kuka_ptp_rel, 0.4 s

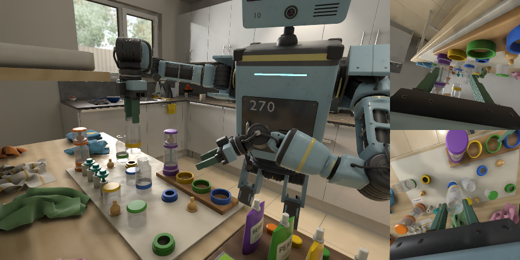R joints 115 66 -92 103 96 -97 53, 450 -379 245, 1 0 -100, 25 97 0, 35. L joints 60 12 -82 115 23 -50 29, 331 -178 102, 29 -81 -51, 95 32 1, 72. Torso joints 489. Base. Camera 907 128 380, -83 -49 -25, -51 86 3

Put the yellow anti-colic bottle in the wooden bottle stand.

R: PTP_REL {A1 0.45, A2 -7.04, A3 0.04, A4 7.72, A5 2.37, A6 1.45, A7 14.78}
R: GRIP(29.6)
L: PTP_REL {A1 -0.30, A2 -0.06, A3 -0.16, A4 -0.32, A5 -0.08, A6 0.26, A7 0.02}
SET_torso({t1 1.5})
